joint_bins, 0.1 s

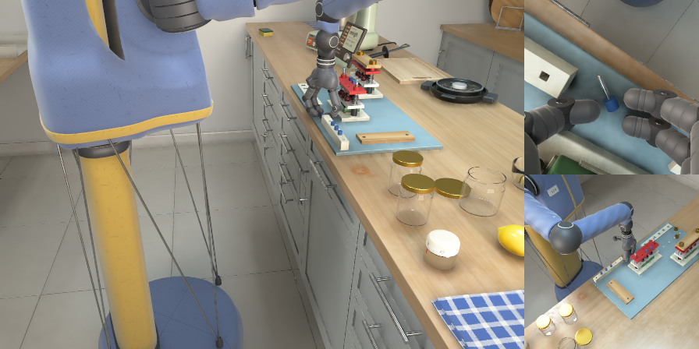R joints 101 22 -116 119 -66 -1 81, 608 -25 934, 0 0 -100, -23 97 0, 22, tips 0 -23 159, 15 21 160, -15 22 160. Torso joints 776. Base. Camera -206 -1273 1518, 37 79 -48, 91 -42 0

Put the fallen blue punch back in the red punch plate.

128 128 128 128 128 128 128 34 128 130 128 128 126 128 128 126 128 128 128 128 128
